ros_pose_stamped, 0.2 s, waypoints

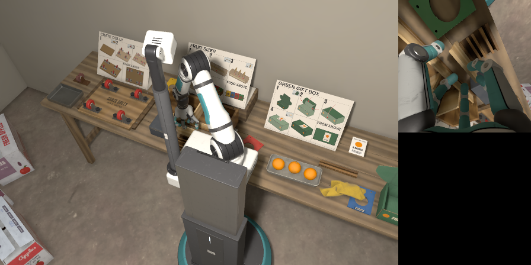R 337 374 140, 1 0 -100, -1 100 0, 74, tips 0 -70 147, 21 -7 147, 19 27 147, -19 26 147, -21 -7 147. Base. Camera -729 -339 1653, 54 32 -78, 44 -90 -7
pose: {position: {x: 0.3365, y: 0.3743, z: 0.1395}, orientation: {x: -0.003, y: 1.000, z: 0.000, w: 0.004}}
gripper: {position: 0.0740}
thumb: {thumb_x: 0.0000, thumb_y: -0.0696, thumb_z: 0.1470}
index: {index_x: 0.0211, index_y: -0.0075, index_z: 0.1471}
middle: {middle_x: 0.0193, middle_y: 0.0266, middle_z: 0.1467}
ring: {ring_x: -0.0194, ring_y: 0.0262, ring_z: 0.1467}
little: {little_x: -0.0213, little_y: -0.0070, little_z: 0.1467}
base: {forward: 0.0000, left: 0.0000, turn_left: 0.000}

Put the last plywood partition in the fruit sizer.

pose: {position: {x: 0.3372, y: 0.3754, z: 0.1165}, orientation: {x: 0.001, y: 1.000, z: 0.000, w: -0.001}}
gripper: {position: 0.0742}
thumb: {thumb_x: 0.0000, thumb_y: -0.0695, thumb_z: 0.1470}
index: {index_x: 0.0213, index_y: -0.0075, index_z: 0.1471}
middle: {middle_x: 0.0193, middle_y: 0.0267, middle_z: 0.1466}
ring: {ring_x: -0.0196, ring_y: 0.0268, ring_z: 0.1472}
little: {little_x: -0.0206, little_y: -0.0071, little_z: 0.1471}
